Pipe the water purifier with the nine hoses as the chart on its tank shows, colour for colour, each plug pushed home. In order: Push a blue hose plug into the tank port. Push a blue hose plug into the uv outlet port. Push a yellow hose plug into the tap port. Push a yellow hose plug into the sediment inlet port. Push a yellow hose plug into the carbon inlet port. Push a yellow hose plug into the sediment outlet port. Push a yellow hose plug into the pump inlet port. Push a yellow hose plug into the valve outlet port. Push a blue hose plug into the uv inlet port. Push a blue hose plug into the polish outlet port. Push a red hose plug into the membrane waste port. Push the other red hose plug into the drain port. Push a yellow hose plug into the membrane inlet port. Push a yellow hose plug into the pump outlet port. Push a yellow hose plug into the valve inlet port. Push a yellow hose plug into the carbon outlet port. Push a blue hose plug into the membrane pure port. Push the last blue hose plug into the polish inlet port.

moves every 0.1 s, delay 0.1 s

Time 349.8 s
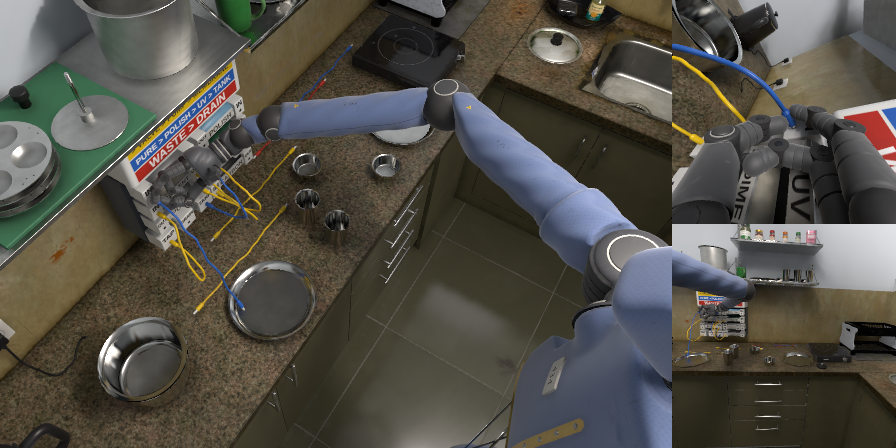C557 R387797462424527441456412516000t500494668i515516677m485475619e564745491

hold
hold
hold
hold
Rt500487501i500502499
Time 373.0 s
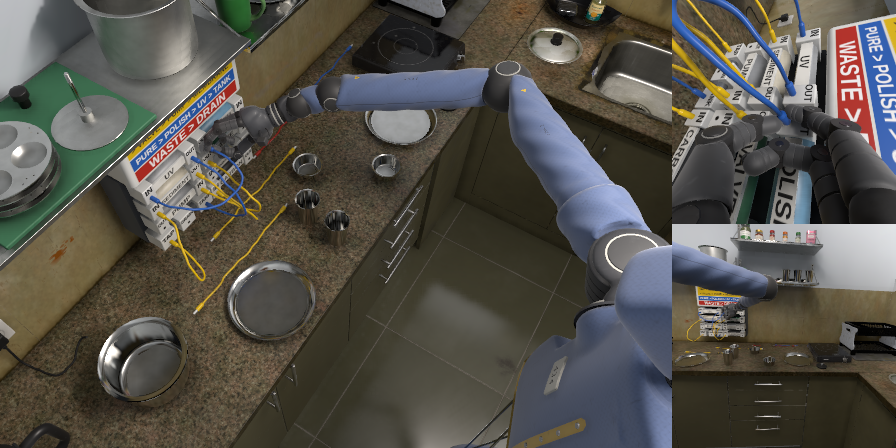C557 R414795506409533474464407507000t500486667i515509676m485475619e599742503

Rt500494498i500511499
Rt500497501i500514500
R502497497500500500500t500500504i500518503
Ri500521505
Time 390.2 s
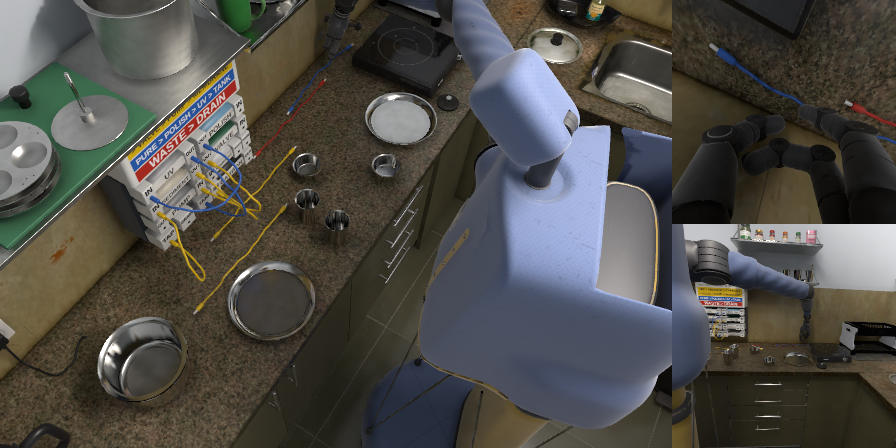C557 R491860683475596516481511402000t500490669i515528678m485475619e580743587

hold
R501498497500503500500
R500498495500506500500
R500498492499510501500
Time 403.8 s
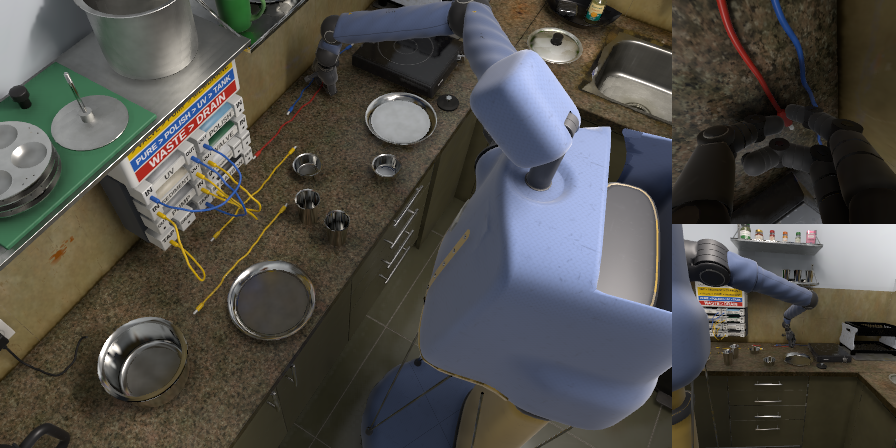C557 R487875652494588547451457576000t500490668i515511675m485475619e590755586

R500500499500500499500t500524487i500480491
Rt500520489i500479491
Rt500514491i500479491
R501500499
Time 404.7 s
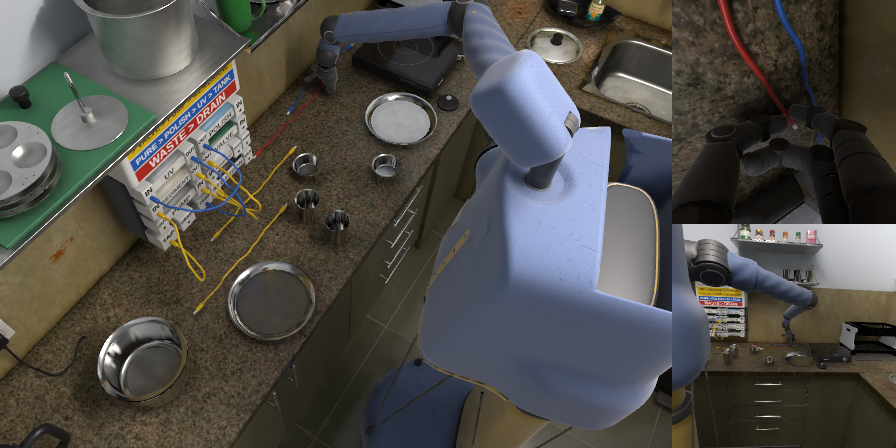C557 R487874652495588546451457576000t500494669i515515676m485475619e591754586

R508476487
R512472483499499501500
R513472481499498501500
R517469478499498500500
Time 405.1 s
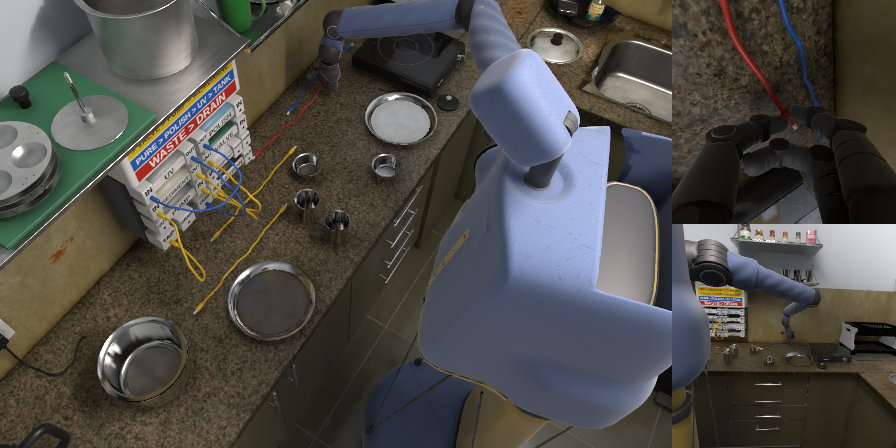C557 R491865646493589546450457575000t500494669i515515676m485475619e599748587

R518466475498498500500
R521463471498498501500
R525461468498497502500
R528460466497496501500
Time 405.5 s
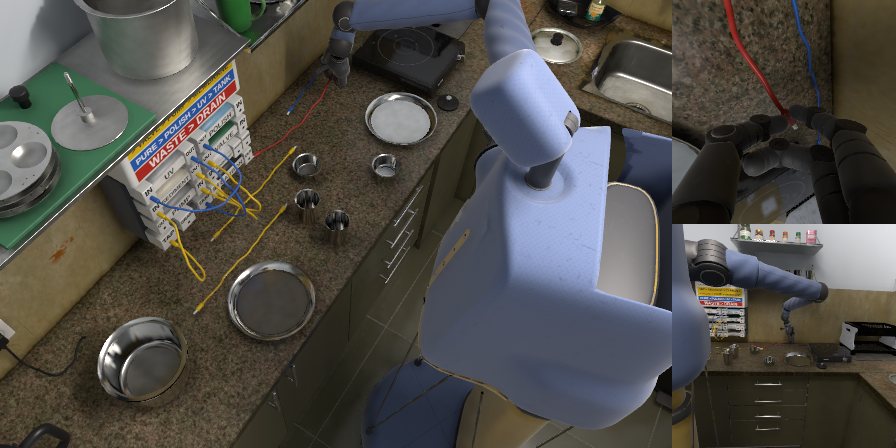C557 R498851636490589545448457574000t500494669i515515676m485475619e613738587

R528460466497496501500
R528461465497497501500
R527463465497497502500
R526462465497496502500
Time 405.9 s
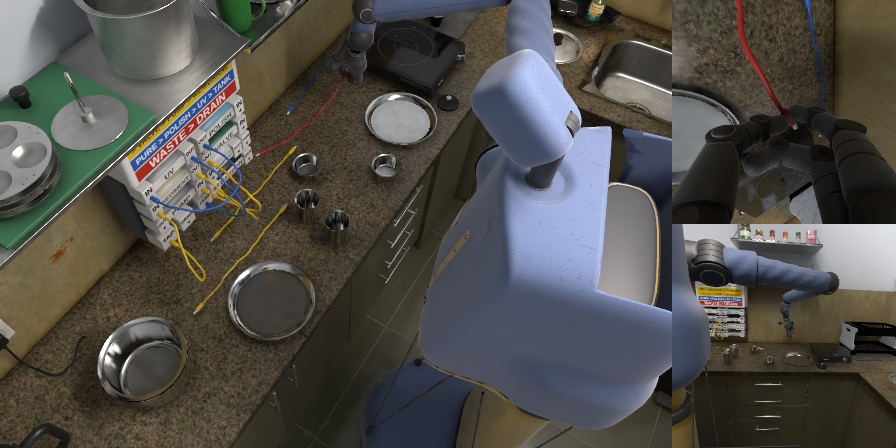C557 R510835622486590542445458572000t500494669i515515676m485475619e629727585

R526460465497496502500
R525459466497496502500
R523458466497495502500e535479487
R521456466497495502500
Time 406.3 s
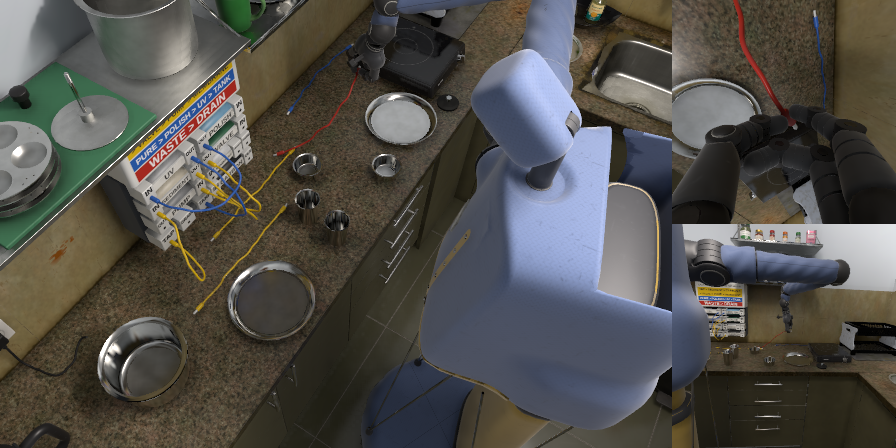C557 R520819608480590538442458570000t500494669i515515676m485475619e643716580

R520454465497495502500
R519454466497495502500
R517454468497495502500
R515454469497495503500e531479481
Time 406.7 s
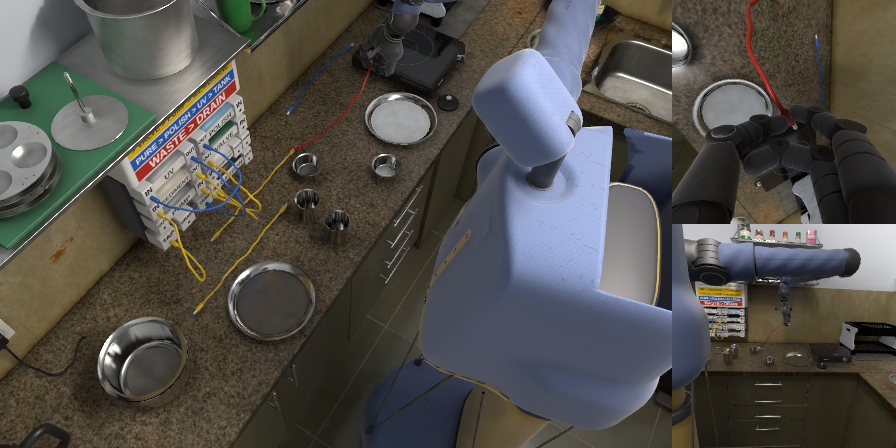C557 R528801594475591534438458567000t500494669i515515676m485475619e657708573

R514453470498495503500e528468479
R513455471498495502500e527462478
R510459473498496502500e524470480
R508467478498496502500e521477481
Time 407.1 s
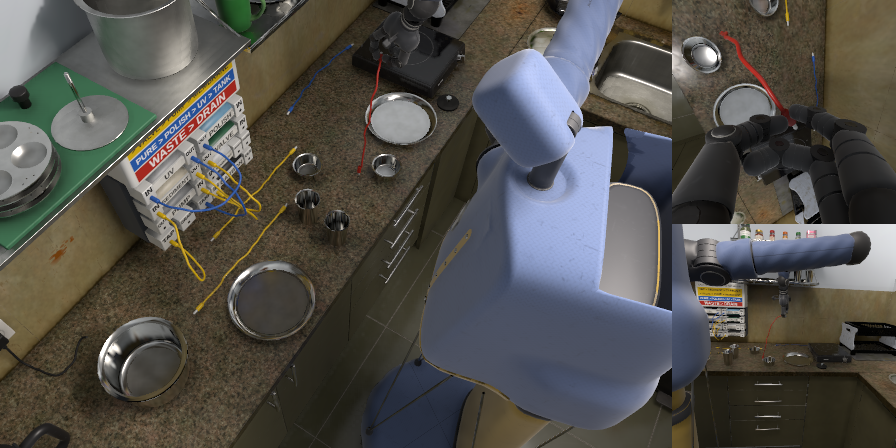C557 R534783582469590531435457563000t500494669i515515676m485475619e667696565

R506472483498497502500e520475481
R505476486498497502500e516480483
R504479487
R503484490499498501500
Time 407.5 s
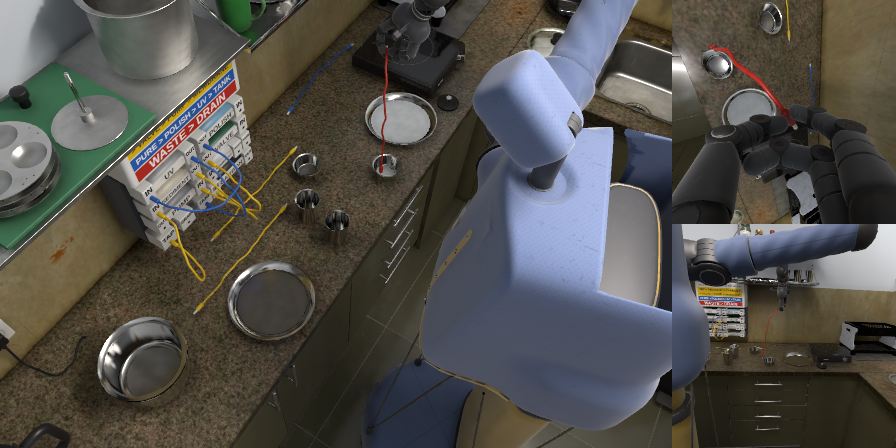C557 R536772575466590528434456561000t500494669i515515676m485475619e672689560

R502489493
R501494496499499501500
hold
R500498498
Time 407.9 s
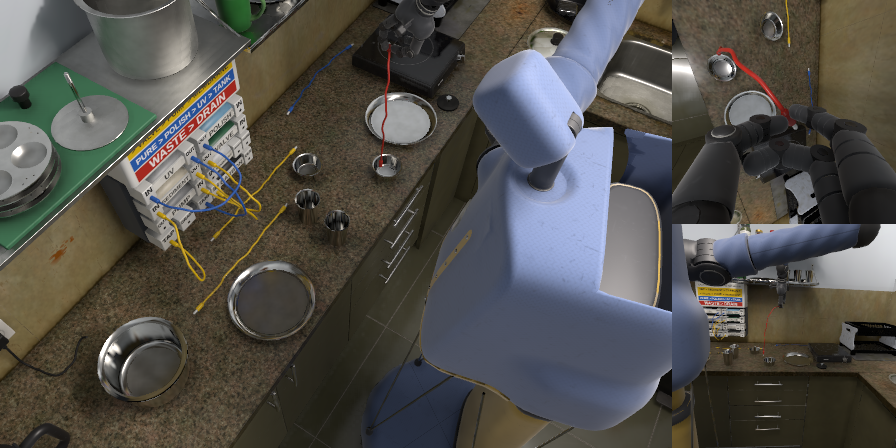C557 R537769573464590526434456560000t500494669i515515676m485475619e674688558

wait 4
R500499498
hold
hold
hold
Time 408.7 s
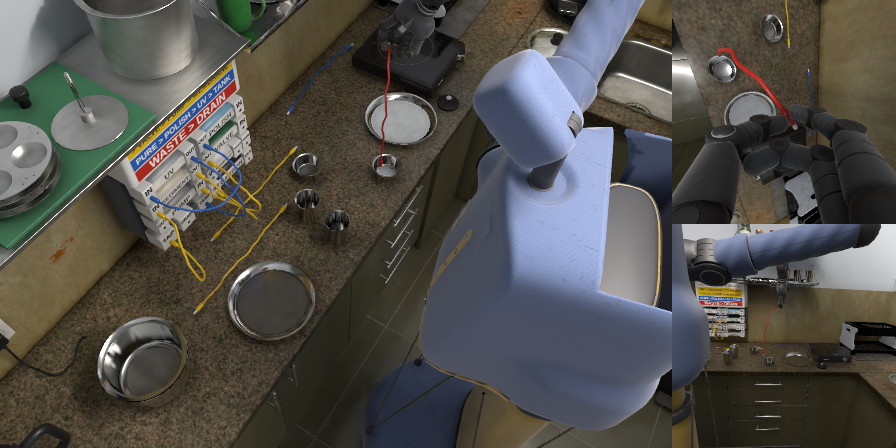C557 R537769573464590526434456560000t500494669i515515676m485475619e674688558

B498503496
B492513484
B485527467
B478539452
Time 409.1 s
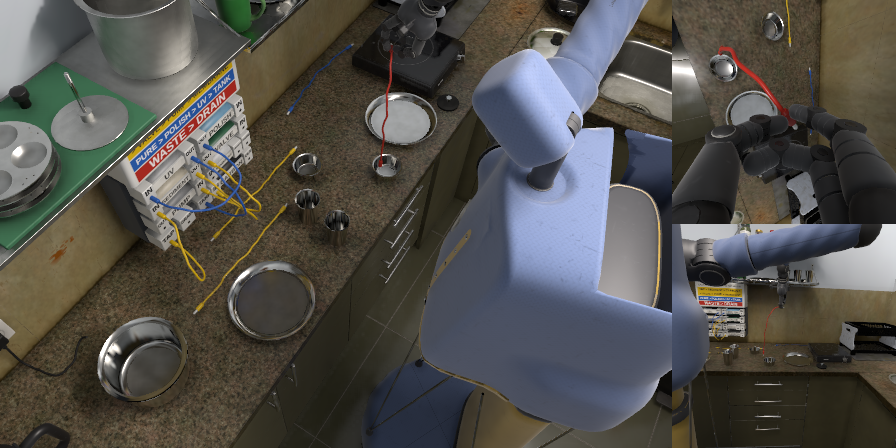C557 R543770572466590527435457563000t500494669i515515676m485475619e684688548

B474547443
B474549441
B475545445
B480536456
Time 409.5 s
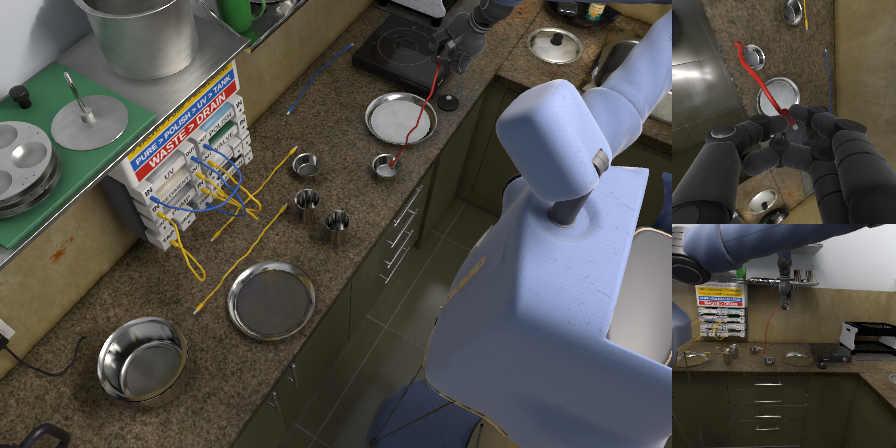C557 R578768553470589533446455572000t500494669i515515676m485475619e712688509

B487522473
hold
hold
hold
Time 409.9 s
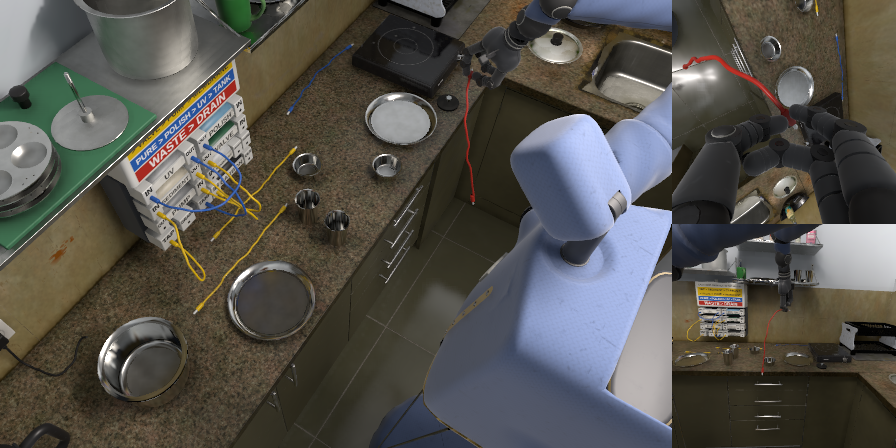C557 R590769546472590534451456575000t500494669i515515676m485475619e719688497

R499497496
hold
hold
hold
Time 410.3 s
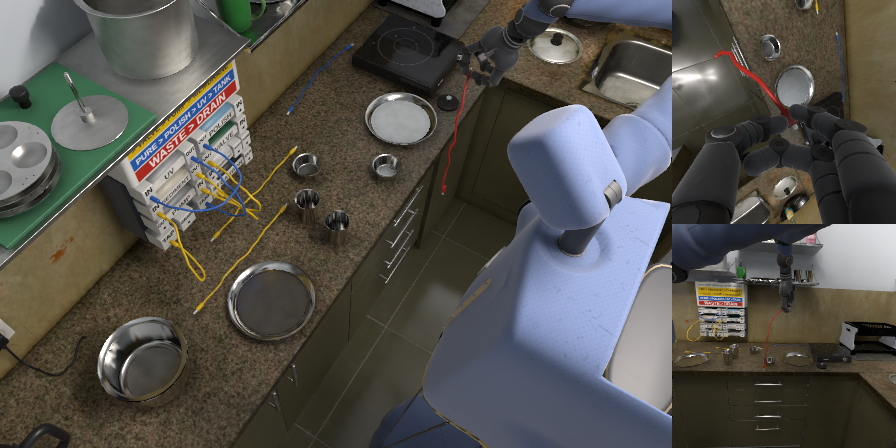C557 R590769547472590534451456575000t500494669i515515676m485475619e719688497

hold
hold
hold
hold
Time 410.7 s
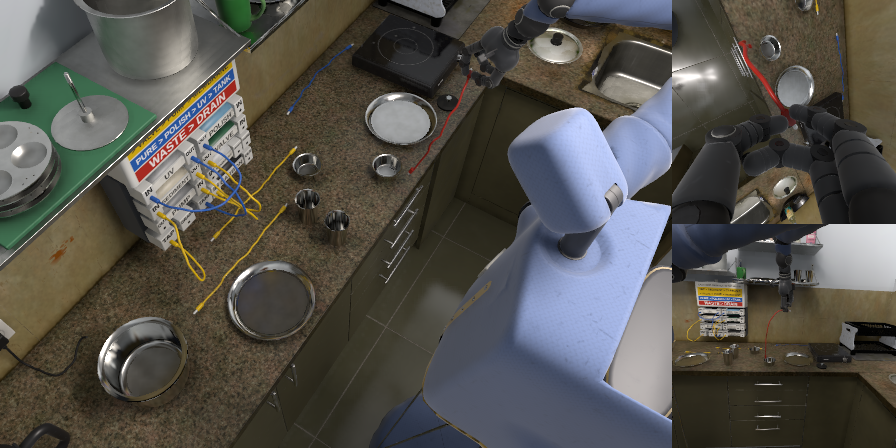C557 R590769547472590534451456575000t500494669i515515676m485475619e719688498

hold
hold
hold
hold
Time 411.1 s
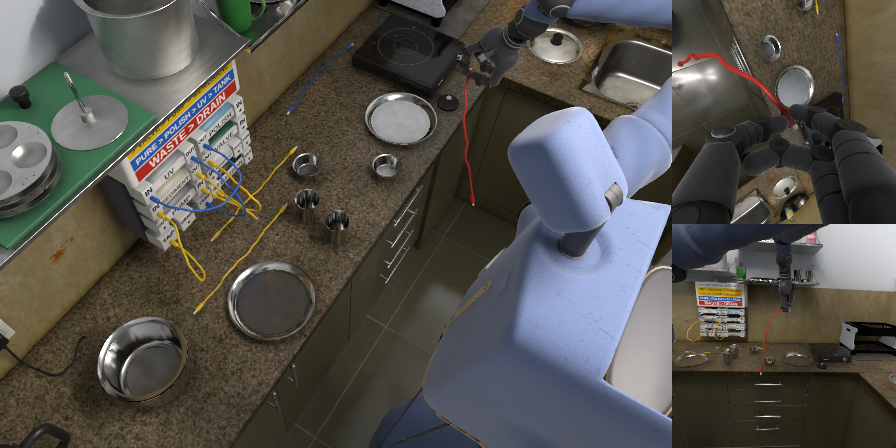C557 R590769547472590534451456575000t500494669i515515676m485475619e719688498

hold
hold
hold
hold
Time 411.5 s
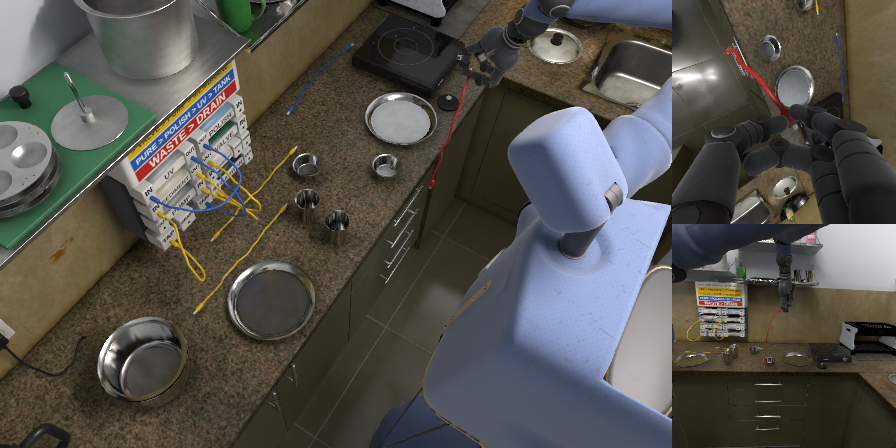C557 R590769547472590534451456575000t500494669i515515676m485475619e719688498

hold
hold
hold
hold
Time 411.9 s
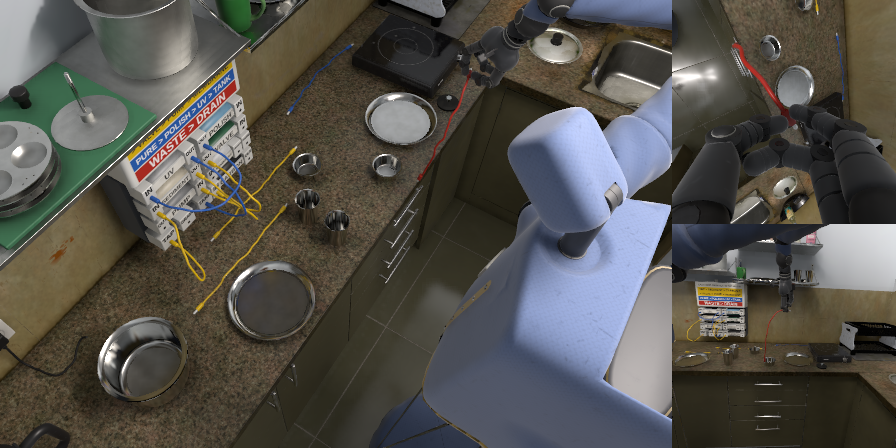C557 R590769547472590534451456575000t500494669i515515676m485475619e719688498

hold
hold
hold
hold
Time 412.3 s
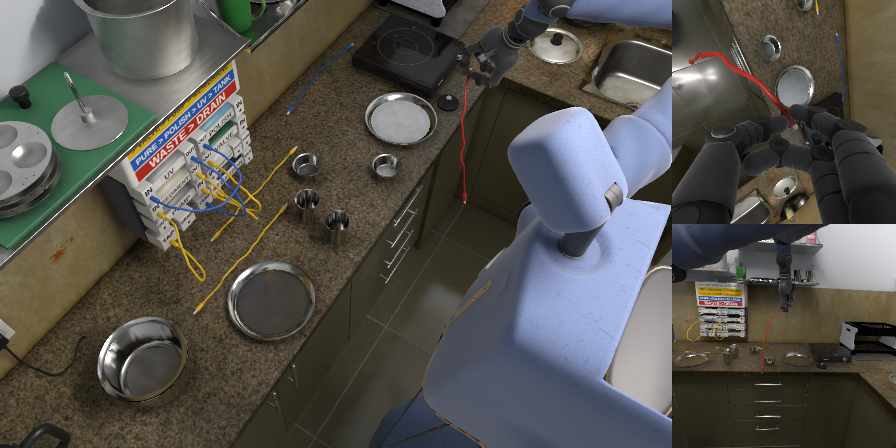C557 R590769547472590534451456575000t500494669i515515676m485475619e719688498

hold
hold
hold
hold
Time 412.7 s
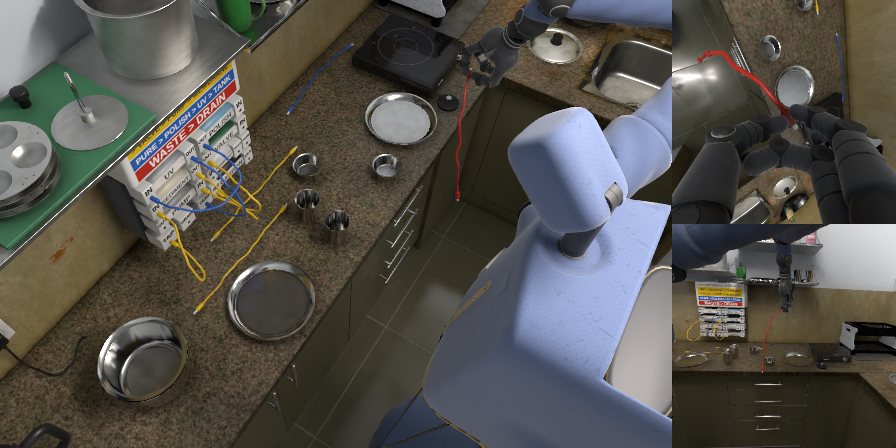C557 R590769547472590534451456575000t500494669i515515676m485475619e719688498

hold
hold
hold
hold
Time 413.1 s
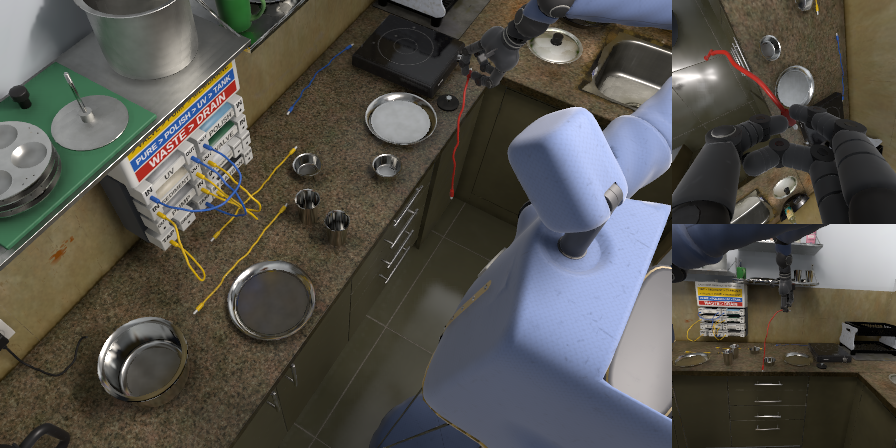C557 R590769547472590534451456575000t500494669i515515676m485475619e719688498

hold
hold
hold
hold
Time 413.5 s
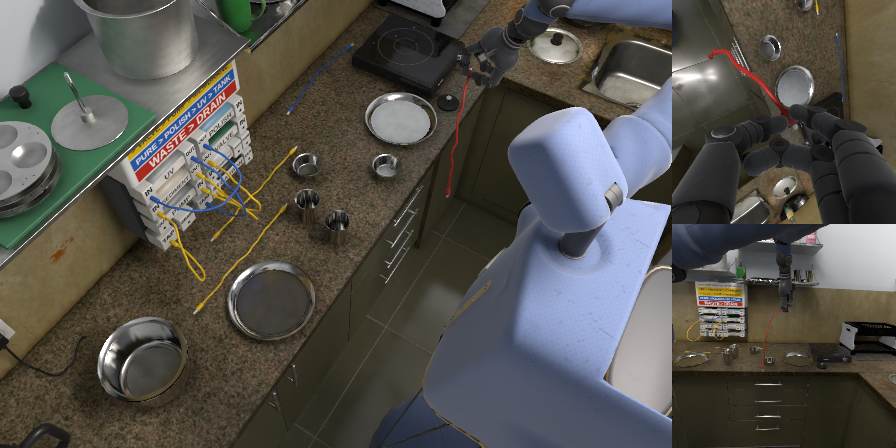C557 R590769547472590534451456575000t500494669i515515676m485475619e719688498

R496498496500499501500
R491499493499499501500
R484499489498498502500
R477499486497497503500
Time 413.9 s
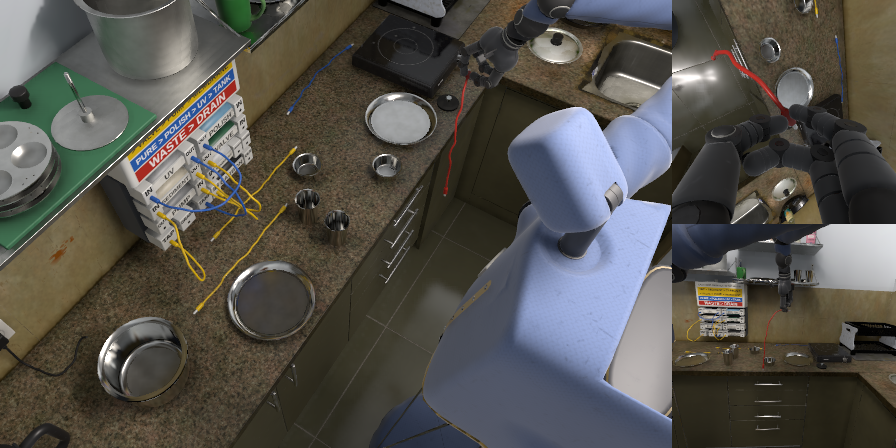C557 R587769545471590533451456575000t500494669i515515676m485475619e717689500

R474499484498496504500
R471499483498495505500
R467500480497495505500
R462500476496494506500
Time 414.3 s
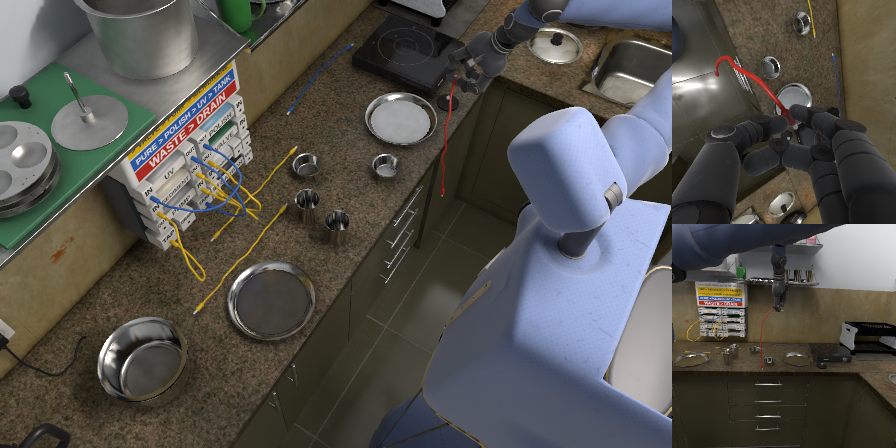C557 R576769539464589528449456574000t500494669i515515676m485475619e712694507

R457500473497493507500
R454500472497493507500
R452500471497493507500
R451500470497493507500
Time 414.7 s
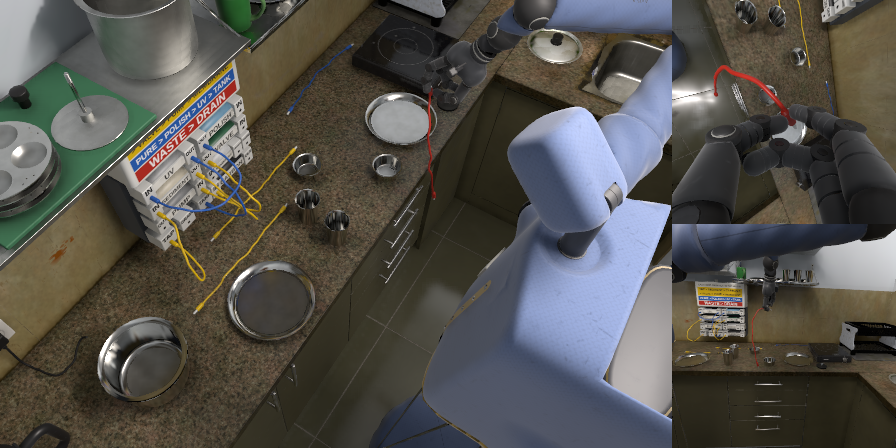C557 R558770528454586520446454571000t500494669i515515676m485475619e702704519

R452500470498494507500
R453500471499494507500
R453500471500494507500
R455500471500494506500
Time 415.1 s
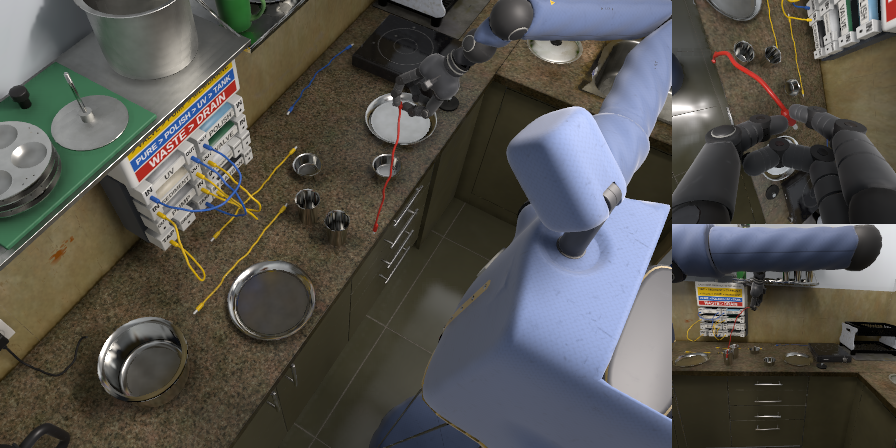C557 R537771517444582514445451567000t500494669i515515676m485475619e684719533

R466500478500495505500
R480499486
R489498490500499502500
R489498491500499502500
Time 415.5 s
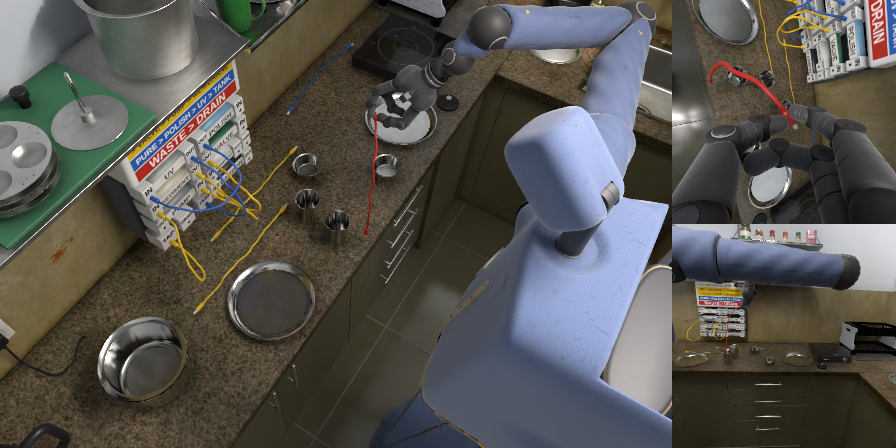C557 R524771509439578511444447564000t500494669i515515676m485475619e672728540

R488499491500498502500
R487499491500498502500e498490501
R487499491
R486499490500499502500
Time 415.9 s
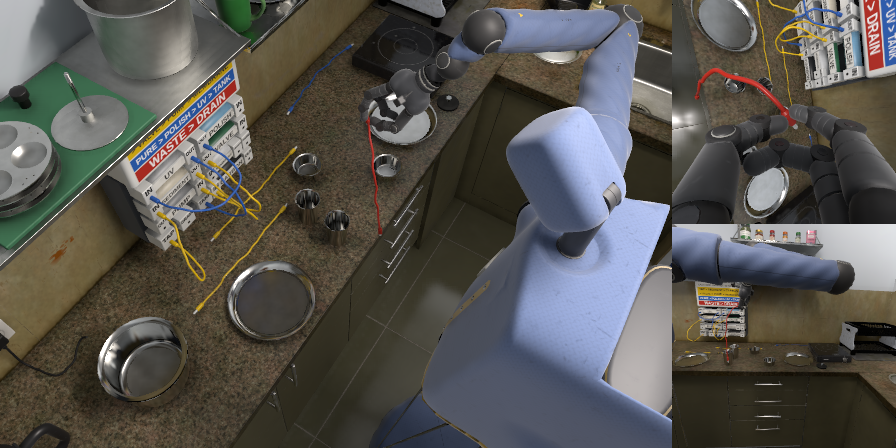C557 R519771507437577509444446563000t500494669i515515676m485475619e666729542

R486500489500498502500e498488502
R488499490
R486497489501498502500
R485498488501498502500
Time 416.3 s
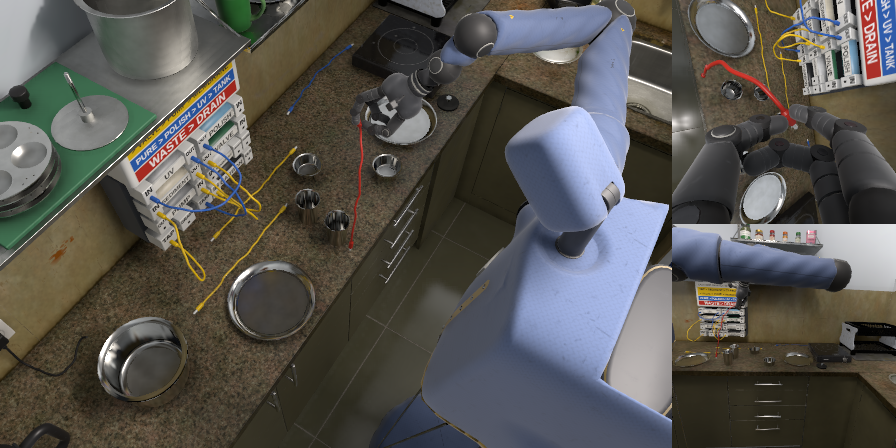C557 R514771504435576508444445561000t500494669i515515676m485475619e661727544

R486500489500498502500e496486501
R488499490500499502500
R484498487501498503500e494478502
R470499479502497504500
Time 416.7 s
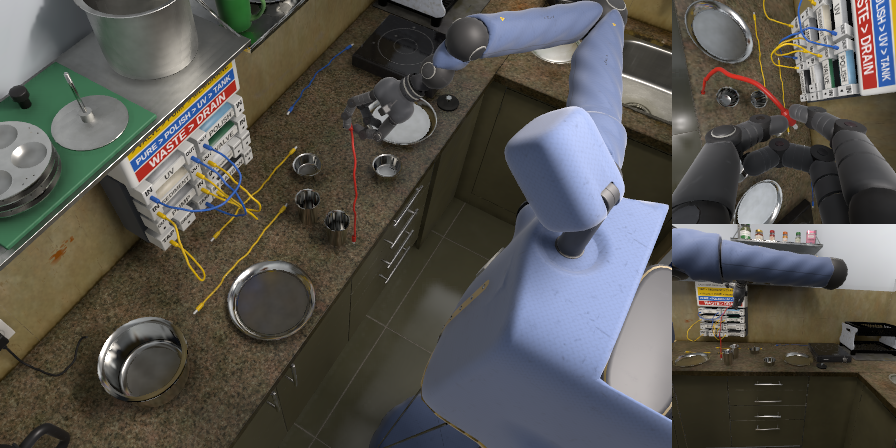C557 R508772500433574508444443560000t500494669i515515676m485475619e656723546

R456500472502496505500
R450501470503495505500
R452501470503496505500
R453500470503496505500e444505507
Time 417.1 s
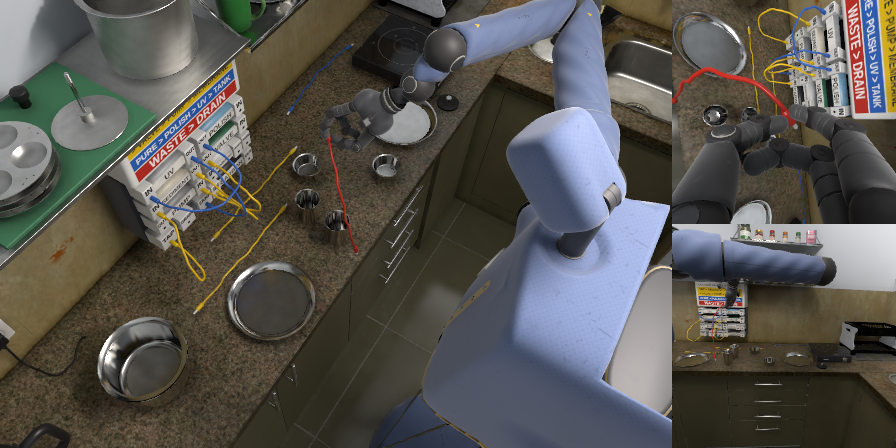C557 R490772490428569506444437554000t500494669i515515676m485475619e632723551

R454500470504496505500e444504506
R454499469505496505500e442507503
R453498470505497504500e440507499
R453501469505497504500e441510496
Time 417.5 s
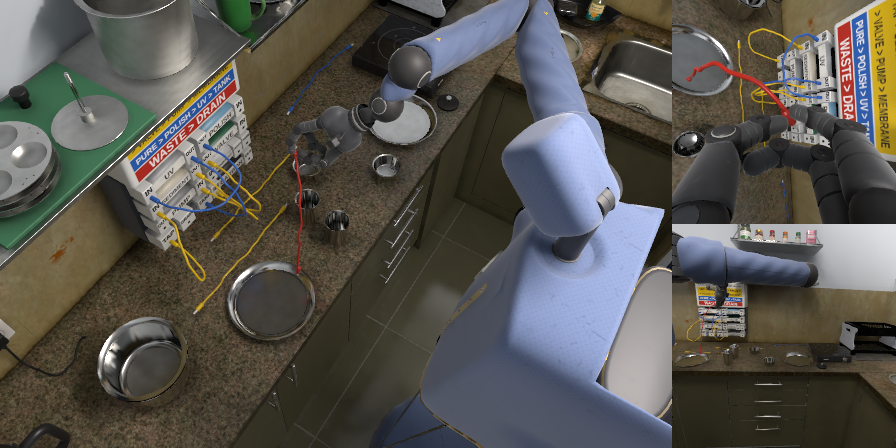C557 R470773478424564506446431547000t500494669i515515676m485475619e604724552

R453502470505497504500e444509494
R457502472505498503500e448509491
R463498476505498503500e456507491
R470499479504498503500e467506492
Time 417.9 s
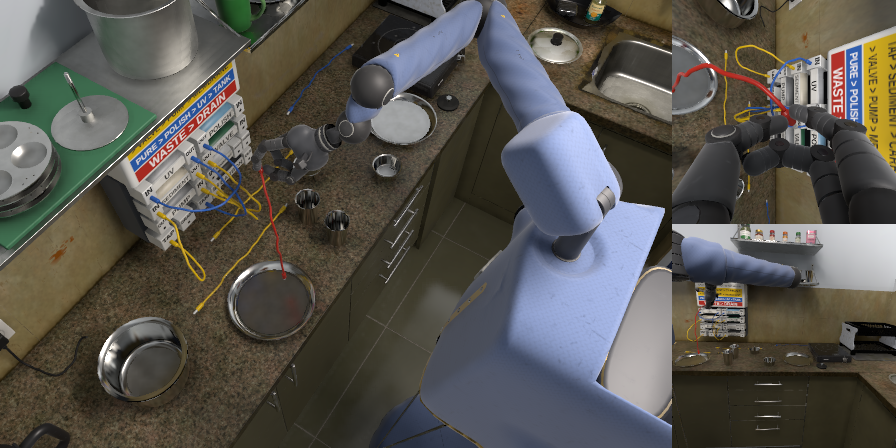C557 R451773467421560507447425540000t500494669i515515676m485475619e579725548

R477503483503499502500e475509492
R480498486503499502500e479507493
R481497487503499502500e482504495
R487502489e488506496
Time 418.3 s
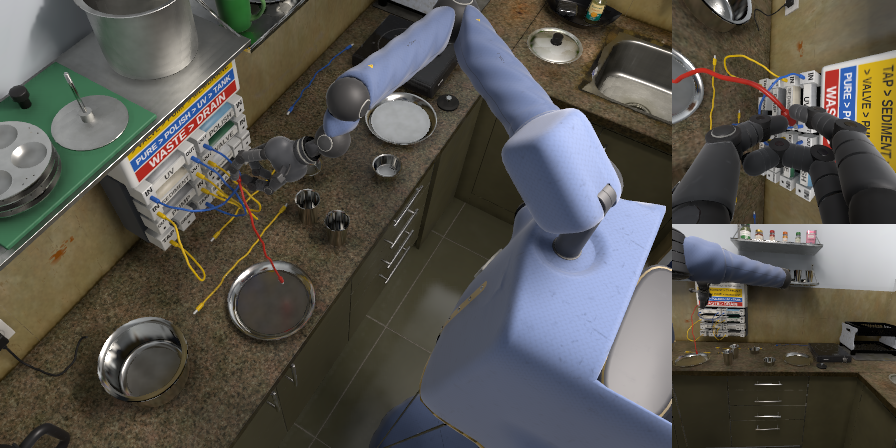C557 R441774461419558509448422535000t500494669i515515676m485475619e567726545

R491498492501500501500e494504497
hold
hold
hold
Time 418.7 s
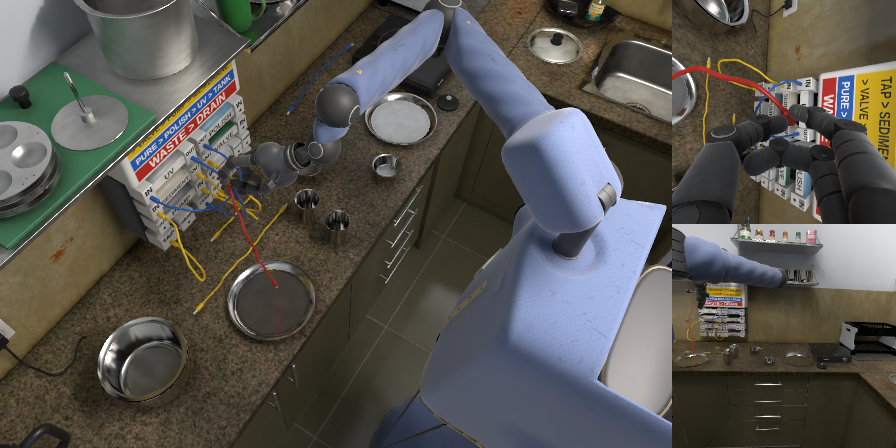C557 R437774459418557509449421534000t500494669i515515676m485475619e564726544

hold
hold
hold
hold
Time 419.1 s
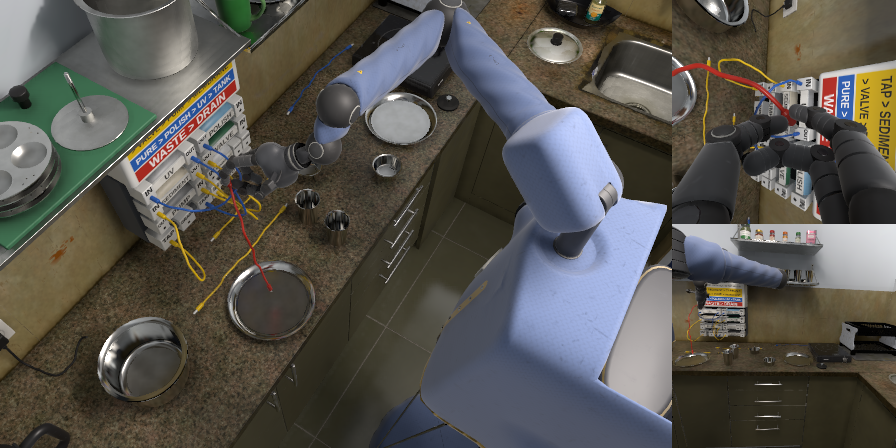C557 R437774459418557509449421534000t500494669i515515676m485475619e564727544

R501499497
hold
hold
hold
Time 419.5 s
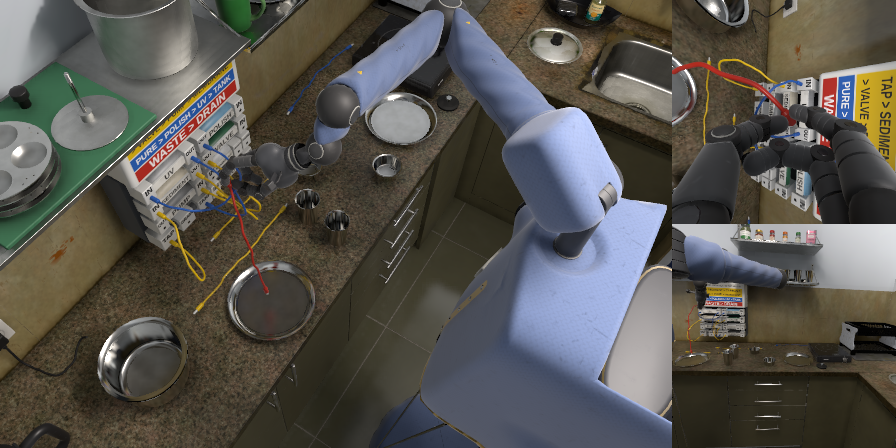C557 R437774458418557509449421534000t500494669i515515676m485475619e564727544

hold
hold
hold
hold
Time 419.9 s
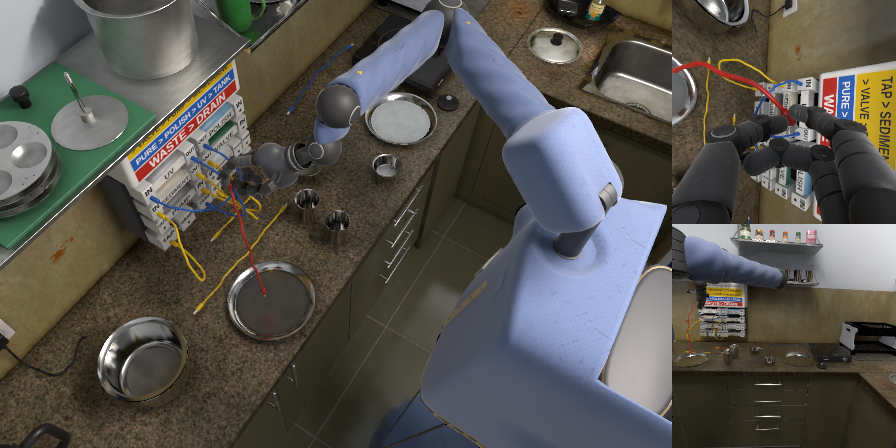C557 R437774458418557509449421534000t500494669i515515676m485475619e564727544

hold
hold
hold
hold
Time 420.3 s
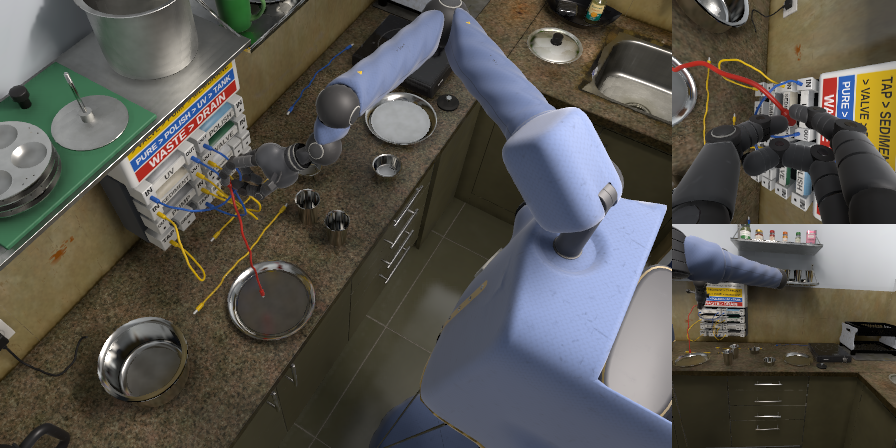C557 R437774458418557509449421534000t500494669i515515676m485475619e564727544

hold
hold
hold
R499503499
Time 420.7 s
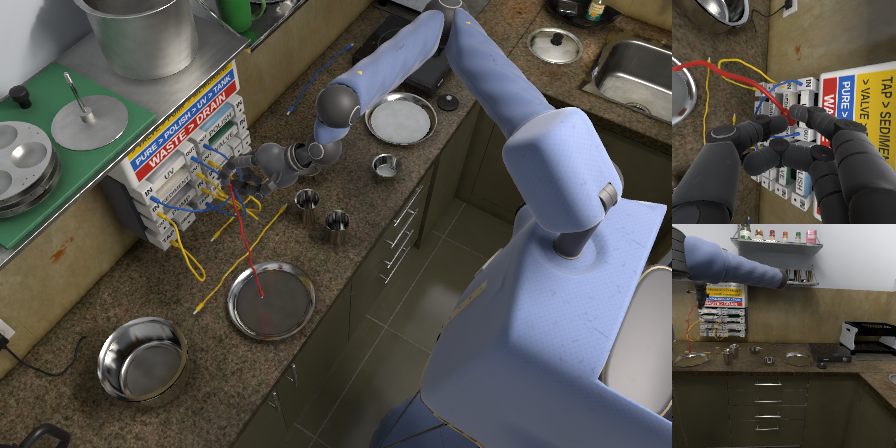C557 R437774458418557509449421534000t500494669i515515676m485475619e564727544

R499509500
R499517503501498499500
R501524507501496499500
R508529515501493498500
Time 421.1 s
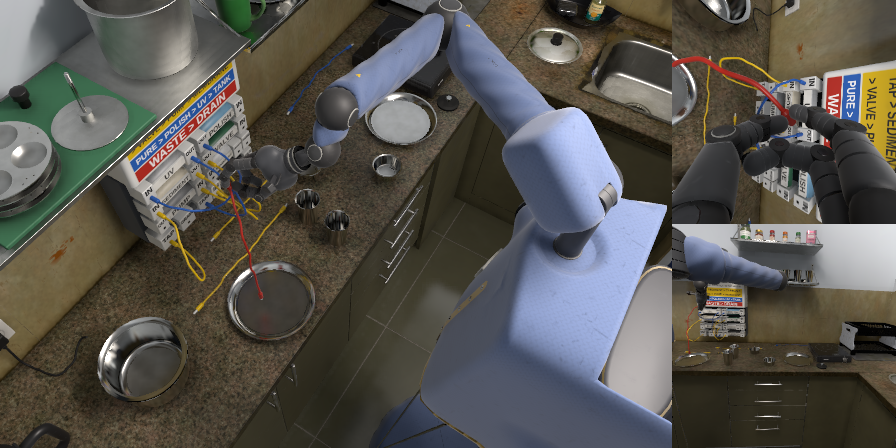C557 R437780460419558509448421533000t500494669i515515676m485475619e568733545

R517530523501490498500e564529516
R525526530501487499500e579520516
R530522533501485499500e583514513
R530520534501484499500
